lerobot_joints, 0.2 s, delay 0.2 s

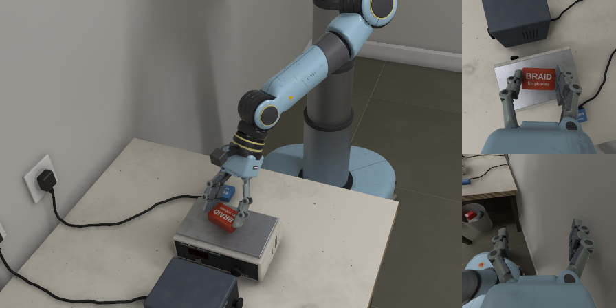R joints -51 24 125 41 -11 140, 270 -251 257, 83 29 -47, 42 -89 19, 104. L joints 17 23 53 11 -39 -158, 542 526 115, 51 28 -82, 49 -87 1, 61. Torso joints 630. Camera 752 1286 956, -23 -72 -65, -93 36 -7
{"right_j1.pos": -51.3, "right_j2.pos": 24.0, "right_j3.pos": 124.7, "right_j4.pos": 41.1, "right_j5.pos": -10.7, "right_j6.pos": 140.2, "right_grip.pos": 100, "left_j1.pos": 17.3, "left_j2.pos": 23.4, "left_j3.pos": 53.1, "left_j4.pos": 10.6, "left_j5.pos": -39.4, "left_j6.pos": -157.7, "left_grip.pos": 59, "t1.pos": 630.3}

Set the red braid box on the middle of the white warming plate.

{"right_j1.pos": -51.3, "right_j2.pos": 24.0, "right_j3.pos": 124.7, "right_j4.pos": 41.3, "right_j5.pos": -10.7, "right_j6.pos": 140.0, "right_grip.pos": 100, "left_j1.pos": 17.2, "left_j2.pos": 23.3, "left_j3.pos": 52.5, "left_j4.pos": 10.5, "left_j5.pos": -38.5, "left_j6.pos": -158.1, "left_grip.pos": 50, "t1.pos": 630.3}
